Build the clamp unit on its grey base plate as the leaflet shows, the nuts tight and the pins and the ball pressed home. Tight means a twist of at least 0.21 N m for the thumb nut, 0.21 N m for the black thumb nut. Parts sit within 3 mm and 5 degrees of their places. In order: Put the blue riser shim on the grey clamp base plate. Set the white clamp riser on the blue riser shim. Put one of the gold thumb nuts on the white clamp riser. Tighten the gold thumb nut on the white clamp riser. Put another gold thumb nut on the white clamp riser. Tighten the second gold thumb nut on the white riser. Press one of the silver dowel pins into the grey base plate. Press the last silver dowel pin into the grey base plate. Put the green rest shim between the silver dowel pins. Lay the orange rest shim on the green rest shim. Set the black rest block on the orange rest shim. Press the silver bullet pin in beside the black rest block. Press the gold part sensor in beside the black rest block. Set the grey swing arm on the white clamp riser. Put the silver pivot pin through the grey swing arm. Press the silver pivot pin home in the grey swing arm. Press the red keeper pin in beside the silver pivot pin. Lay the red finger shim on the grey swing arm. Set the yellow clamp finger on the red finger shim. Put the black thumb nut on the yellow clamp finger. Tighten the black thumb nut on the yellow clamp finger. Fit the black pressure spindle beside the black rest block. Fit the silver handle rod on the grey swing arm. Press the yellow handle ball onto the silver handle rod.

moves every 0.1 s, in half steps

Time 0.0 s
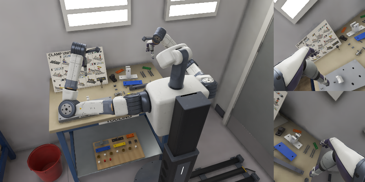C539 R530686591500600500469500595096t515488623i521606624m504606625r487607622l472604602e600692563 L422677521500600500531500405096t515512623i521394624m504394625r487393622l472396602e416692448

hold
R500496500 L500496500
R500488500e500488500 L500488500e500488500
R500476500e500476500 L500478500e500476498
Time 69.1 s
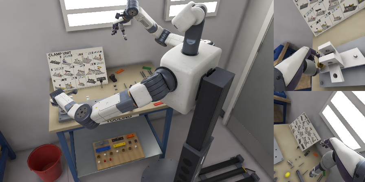C539 R476638562500600500426500567096t515488623i521606624m504606625r487607622l472604602e550645572 L381738494499600501555501416007t503468625i527438626m507456570r490459562l478459556e448673415

Lt496496499i503504499
Lt496500500i504501499
Lt495501500i505499499
Lt499504500i501497500
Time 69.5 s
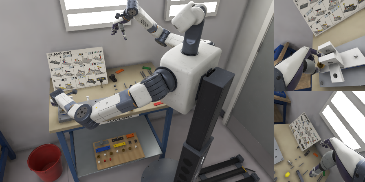C539 R475638562500600500426500567096t515488623i521606624m504606625r487607622l472604602e550645572 L381738494499600501555501416006t498468625i532438625m507456570r490459562l478459556e448673415

Lt506507500i494493500
Lt514508500i487492500
Lt517507500i484494500
Lt513502499i489499500
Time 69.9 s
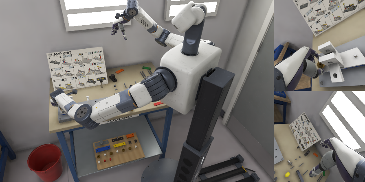C539 R475638562500600500426500567096t515488623i521606624m504606625r487607622l472604602e550645572 L381738494499600501555501416019t514476625i517430626m507456570r490459562l478459556e448673415

Lt507494498i496506499
Lt502487498i501513498
Lt500485497i502515497
Lt497487498i502514497
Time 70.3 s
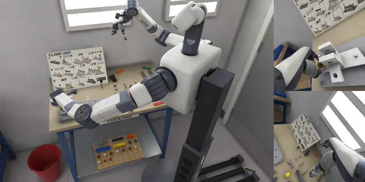C539 R475638562500600500426500567096t515488623i521606624m504606625r487607622l472604602e550645572 L381738494499600501555501416013t517473624i515434625m507456570r490459562l478459556e448673415

Lt496487497
Lt496486497i503514496
Lt496485497i505514496
Lt495484497i505515496
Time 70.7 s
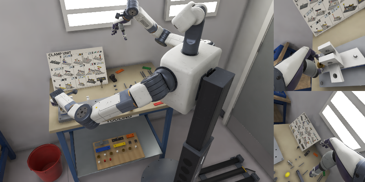C539 R476638562500600500426500567096t515488623i521606624m504606625r487607622l472604602e550645572 L381738494499600501555501416012t512472625i520435626m507456570r490459562l478459556e448673415

Lt496483497i504515496
Lt498482497i503516496
Lt500482497i501516495
Li499516495
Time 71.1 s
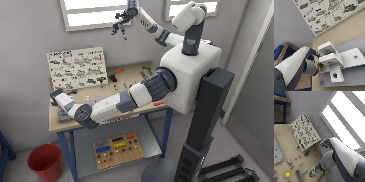C539 R476638562500600500426500567096t515488623i521606624m504606625r487607622l472604602e550645572 L381738494499600501555501416006t503468625i528439626m507456570r490459562l478459556e448673415

Lt496498500i503502500
Lt495501500i504499500
Lt496503500i502497500
Lt502506500i497494500
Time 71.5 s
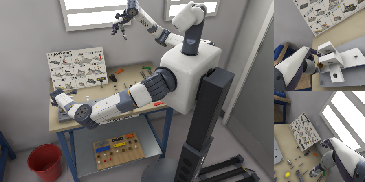C539 R475638562500600500426500567096t515488623i521606624m504606625r487607622l472604602e550645572 L381738494499600501555501416007t498469625i532438626m507456570r490459562l478459556e448673415

Lt511508500i490492500
Lt517508500i485493500
Lt515504500i487497500
Lt509498499i493503499
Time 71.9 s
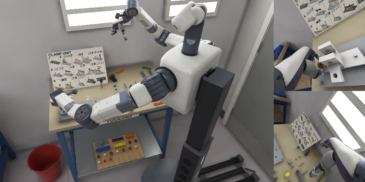C539 R475638562500600500426500567096t515488623i521606624m504606625r487607622l472604602e550645572 L381738494499600501555501416018t516476625i516430626m507456570r490459562l478459556e448673415

Lt503489498i498511498
Lt501485497i502515497
Lt497486497i502514497
hold
Lt497486496i503514496
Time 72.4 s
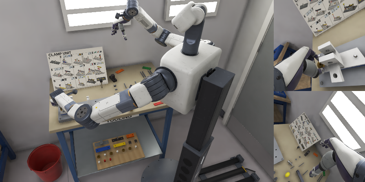C539 R475638562500600500426500567096t515488623i521606624m504606625r487607622l472604602e550645572 L381738494499600501555501416013t515473625i515434625m507456570r490459562l478459556e448673415

Lt496485497i504514496
Lt495484497i505515496
Lt496483497i505515496
Lt497482497i504516496
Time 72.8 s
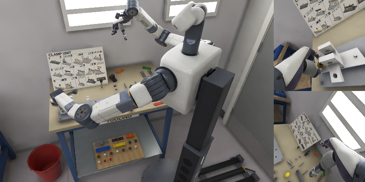C539 R476638562500600500426500567096t515488623i521606624m504606625r487607622l472604602e550645572 L381738494499600501555501416011t509472625i522435626m507456570r490459562l478459556e448673415

Lt499482497i501516496
Lt501482497i499516495
Lt496497500i503503500
Lt495500500i504500500
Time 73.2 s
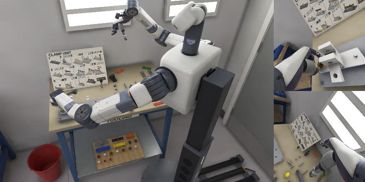C539 R475638562500600500426500567096t515488623i521606624m504606625r487607622l472604602e550645572 L381738494499600501555501416005t502467625i529439626m507456570r490459562l478459556e448673415

Lt496502500i504498500
Lt501504500i500496500
Lt508508500i493493500
Lt515509500i486492500
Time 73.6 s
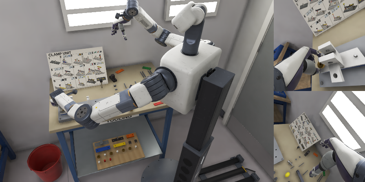C539 R475638562500600500426500567096t515488623i521606624m504606625r487607622l472604602e550645572 L381738494499600501555501416011t501471625i530435626m507456570r490459562l478459556e448673415

Lt516506500i484495500
Lt511500499i490500499
Lt505492498i497508498
Lt501486497i501514497
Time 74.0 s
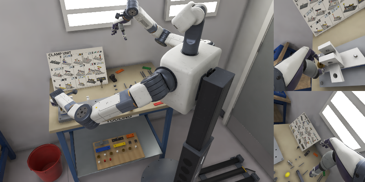C539 R475638562500600500426500567096t515488623i521606624m504606625r487607622l472604602e550645572 L381738494499600501555501416015t517474624i515432625m507456570r490459562l478459556e448673415

Lt501485497i502515497
Lt497487497
Lt497487497i503514497
Lt496486497i504514496
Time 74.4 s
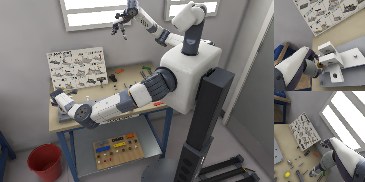C539 R476638562500600500426500567096t515488623i521606624m504606625r487607622l472604602e550645572 L381738495499600501555501416013t515473624i516434626m507456570r490459562l478459556e448673415

Lt496485497i505514496
Lt496483497i505515496
Lt497482497i504515496
Li502516496
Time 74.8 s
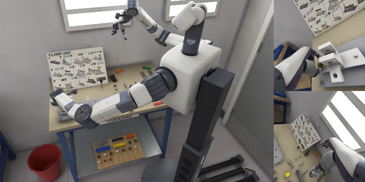C539 R476638562500600500426500567096t515488623i521606624m504606625r487607622l472604602e550645572 L381738494499600501555501416010t507471625i524436626m507456570r490459562l478459556e448673415

Lt500482497i499516495
hold
Lt495499500i503501500
Lt495502500i505499500
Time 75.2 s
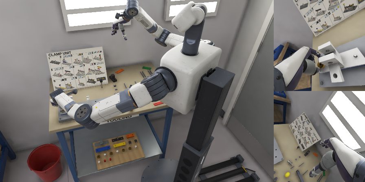C539 R476638562500600500426500567096t515488623i521606624m504606625r487607622l472604602e550645572 L381738494499600501555501416005t500467624i530439626m507456570r490459562l478459556e448673415

L500502500t498503500i503497500
Lt504507500i496494500
Lt512508500i488492500
Lt517507500i484494500
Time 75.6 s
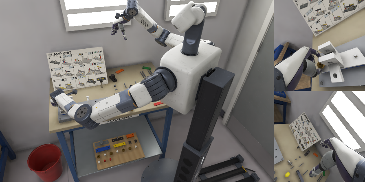C539 R475638562500600500426500567096t515488623i521606624m504606625r487607622l472604602e550645572 L381738494499600501555501416014t504473625i526433626m507456570r490459562l478459556e448673415

Lt514503500i488498500
Lt508496499i495505499
Lt503488498i500512498
Lt501485497i502515497
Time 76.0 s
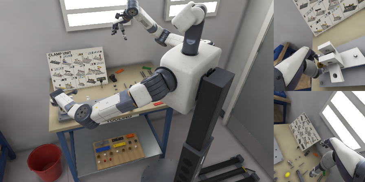C539 R475638562500600500426500567096t515488623i521606624m504606625r487607622l472604602e550645572 L381738494499600501555501416013t517473624i515434625m507456570r490459562l478459556e448673415

Lt497486497i502514497
hold
Lt496486497i503514496
Lt496485497i504514496
Lt496484497i505515496
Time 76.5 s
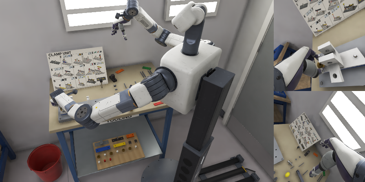C539 R476638562500600500426500567096t515488623i521606624m504606625r487607622l472604602e550645572 L381738495499600501555501416013t513473625i518435626m507456570r490459562l478459556e448673415

Lt496483497i504515496
Lt497482497i503516496
Lt499482497i501516495
Lt501482497i500516495
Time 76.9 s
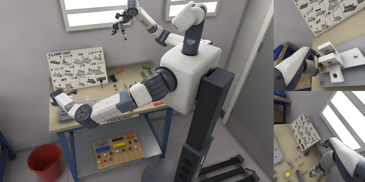C539 R476638562500600500426500567096t515488623i521606624m504606625r487607622l472604602e550645572 L381738494499600501555501416008t504469625i526438626m507456570r490459562l478459556e448673415

Lt496497499i504503499
Lt495501500i505499500
Lt496502500i503498500
Lt501505500i498495500
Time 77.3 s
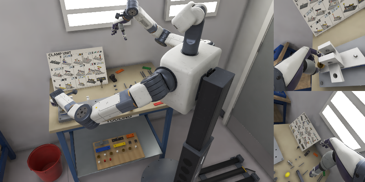C539 R475638562500600500426500567096t515488623i521606624m504606625r487607622l472604602e550645572 L381738494499600501555501416006t498468625i532438625m507456570r490459562l478459556e448673415

Lt509508500i491492500
Lt516508500i485492500
Lt517506500i486495500
Lt510499499i491502499
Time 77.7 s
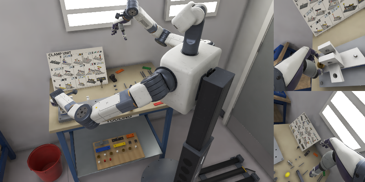C539 R475638562500600500426500567096t515488623i521606624m504606625r487607622l472604602e550645572 L381738494499600501555501416019t513476625i518429626m507456570r490459562l478459556e448673415

Lt504491498i498510498
Lt501485497i502515497
Lt497486497i502515497
hold
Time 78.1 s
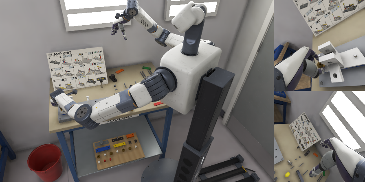C539 R475638562500600500426500567096t515488623i521606624m504606625r487607622l472604602e550645572 L381738494499600501555501416013t516473624i515434625m507456570r490459562l478459556e448673415

Lt497486497i503514497
Lt496485497i504514496
Lt496484497i505514496
Lt496483497i505515496
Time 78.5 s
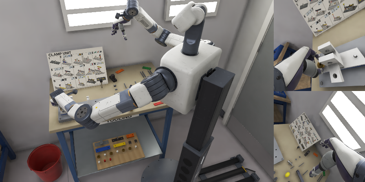C539 R476638562500600500426500567096t515488623i521606624m504606625r487607622l472604602e550645572 L381738495499600501555501416012t511472625i520435626m507456570r490459562l478459556e448673415

Lt497482497i504516496
Lt498482497i502516496
Lt501482497i500516495
Lt496496500i503503500
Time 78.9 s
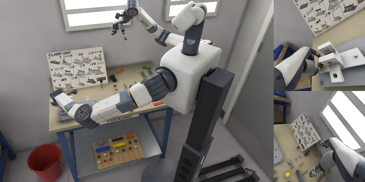C539 R475638562500600500426500567096t515488623i521606624m504606625r487607622l472604602e550645572 L381738494499600501555501416005t502467625i529439625m507456570r490459562l478459556e448673415

Lt496500500i503500500
Lt496502500i504498500
Lt499504500i501496500
Lt506507500i494493500
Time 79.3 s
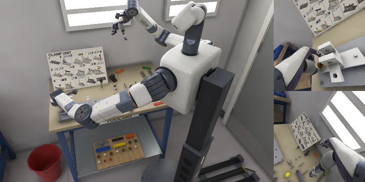C539 R475638562500600500426500567096t515488623i521606624m504606625r487607622l472604602e550645572 L381738494499600501555501416009t499470625i532436626m507456570r490459562l478459556e448673415

Lt514508500i487492500
Lt517506500i484494500
Lt513502499i489499499
Lt506494499i495507499
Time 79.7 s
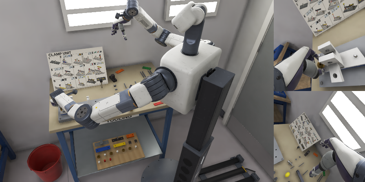C539 R475638562500600500426500567096t515488623i521606624m504606625r487607622l472604602e550645572 L381738494499600501555501416018t517476624i515430625m507456570r490459562l478459556e448673415

Lt502487498i501514498
Lt500485497i502515497
Lt497486497i502514497
hold
Lt496486497i503514496
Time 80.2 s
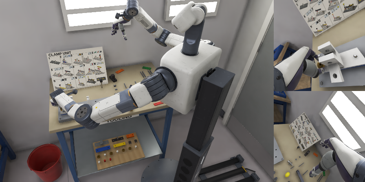C539 R476638562500600500426500567096t515488623i521606624m504606625r487607622l472604602e550645572 L381738495499600501555501416013t515473625i515434626m507456570r490459562l478459556e448673415

Lt496485497i505514496
Lt495484496i506515495
Lt496482497i505515496
Lt498482497i503516496
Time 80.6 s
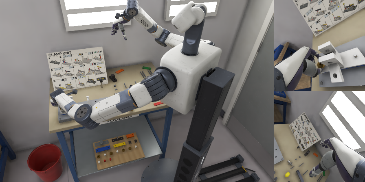C539 R475638562500600500426500567096t515488623i521606624m504606625r487607622l472604602e550645572 L381738494499600501555501416010t507471625i525436626m507456570r490459562l478459556e448673415

Lt500482498i501516496
Lt502483497i498516495
Lt496498500i503502500
Lt495501500i504499500
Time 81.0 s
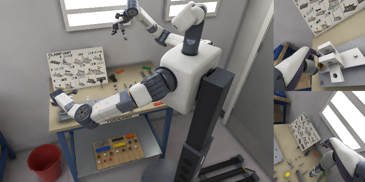C539 R475638562500600500426500567096t515488623i521606624m504606625r487607622l472604602e550645572 L381738494499600501555501416005t500467625i530439626m507456570r490459562l478459556e448673415

Lt497503500i503497500
Lt503506500i497494500
Lt511508500i489492500
Lt516508500i484493500
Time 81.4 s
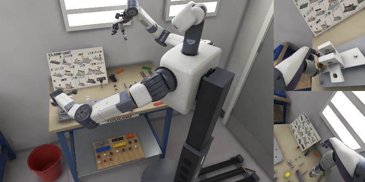C539 R475638562500600500426500567096t515488623i521606624m504606625r487607622l472604602e550645572 L381738494499600501555501416015t506474625i525432626m507456570r490459562l478459556e448673415

Lt515504499i487497499
Lt509497499i493503499
Lt503489498i499511498
Lt501485497i502515497
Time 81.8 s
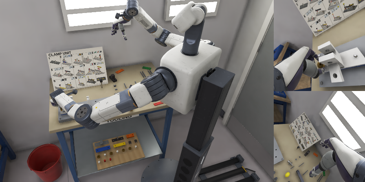C539 R475638562500600500426500567096t515488623i521606624m504606625r487607622l472604602e550645572 L381738494499600501555501416013t516473624i515434625m507456570r490459562l478459556e448673415

Lt497486497i502514497
Li502514497
Lt497486497i503514497
Lt496485497i504514496
Lt496484497i505515496
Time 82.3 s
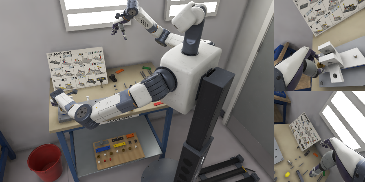C539 R476638562500600500426500567096t515488623i521606624m504606625r487607622l472604602e550645572 L381738495499600501555501416013t512473625i518435626m507456570r490459562l478459556e448673415

Lt496483497i505515496
Lt497482497i504516496
Lt499482497i502516496
Lt501482497i500516495
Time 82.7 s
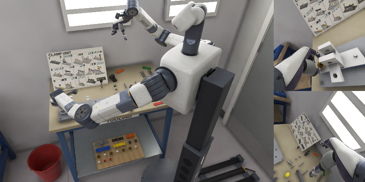C539 R475638562500600500426500567096t515488623i521606624m504606625r487607622l472604602e550645572 L381738494499600501555501416007t503468625i527438626m507456570r490459562l478459556e448673415

Lt496496499i503503499
Lt495500500i504500500
Lt496502500i504498500
Lt500504500i500496500
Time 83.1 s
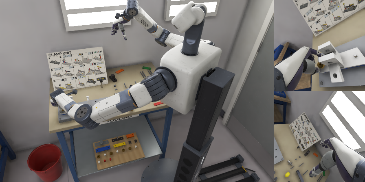C539 R475638562500600500426500567096t515488623i521606624m504606625r487607622l472604602e550645572 L381738494499600501555501416006t498468625i532439626m507456570r490459562l478459556e448673415

Lt508507500i493493500
Lt515508500i485492500
Lt517506500i485494500
Lt511501499i490500499
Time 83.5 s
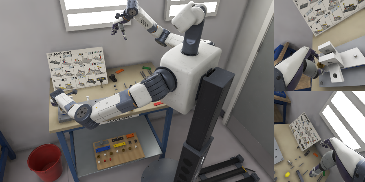C539 R475638562500600500426500567096t515488623i521606624m504606625r487607622l472604602e550645572 L381738494499600501555501416018t512476625i519430626m507456570r490459562l478459556e448673415

Lt505493499i497508499
Lt502486498i501514498
Lt501485497i502515497
Lt497486497
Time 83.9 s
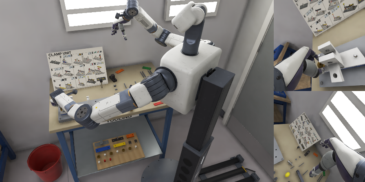C539 R475638562500600500426500567096t515488623i521606624m504606625r487607622l472604602e550645572 L381738494499600501555501416013t517473625i515434626m507456570r490459562l478459556e448673415

Li502514496
Lt496486497i504514496
Lt496485497i505514496
Lt495483497i505515496
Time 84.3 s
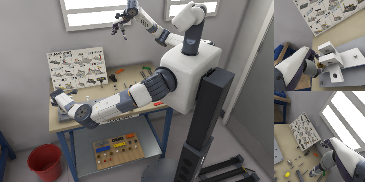C539 R476638562500600500426500567096t515488623i521606624m504606625r487607622l472604602e550645572 L381738494499600501555501416012t511472625i520435626m507456570r490459562l478459556e448673415

Lt497482497i504516496
Lt498482497i502516496
Lt500482497i500516496
Li498516495
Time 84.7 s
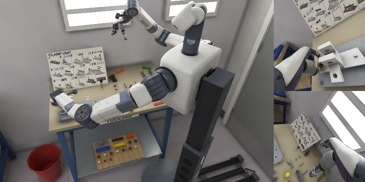C539 R476638562500600500426500567096t515488623i521606624m504606625r487607622l472604602e550645572 L381738494499600501555501416006t503468625i528438626m507456570r490459562l478459556e448673415

Lt496499500i504501500
L500502500t495502500i504498500
Lt498504500i502496500
Lt505506500i496493500
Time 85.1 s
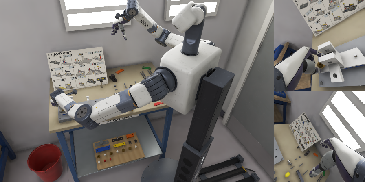C539 R475638562500600500426500567096t515488623i521606624m504606625r487607622l472604602e550645572 L381739494499600501555501416008t498469625i532437626m507456570r490459562l478459556e448673415

Lt512508500i488492500
Lt517507500i484494500
Lt514503499i488498499
Lt508496499i495505499
